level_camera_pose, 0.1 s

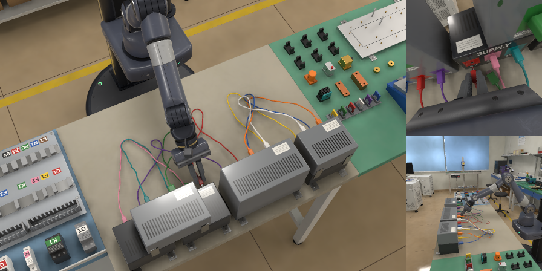R 19 1455 637, 29 77 -57, -89 1 -45, 13. Base. Camera 1503, 2 88 48, 100 -2 0
R505864409529577443411501455013 B500500500

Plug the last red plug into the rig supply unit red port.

R505863408529577443411501455000
